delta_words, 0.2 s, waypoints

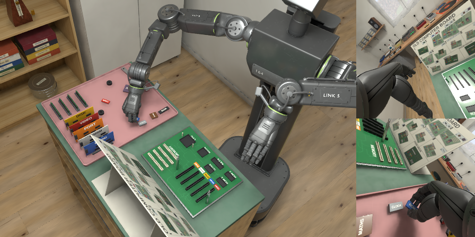R -128 1153 925, -1 100 1, -30 1 -95, 13, tips 13 25 105, 20 50 106, 5 50 106, -8 34 51, -18 33 46. L 265 871 598, 0 100 0, 61 0 79, 81, tips 13 10 103, 18 -89 104, 3 -90 105, -11 -90 102, -24 -88 86. Base. Camera 1202, 3 78 63, 100 -4 0

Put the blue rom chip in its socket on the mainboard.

R right 76 up 1 near 38 tipnear 1 cw 6 close 13t501506499i500497499m500497499r500500500l500500500 L down 1 near 1 tipaway 0 B500500500
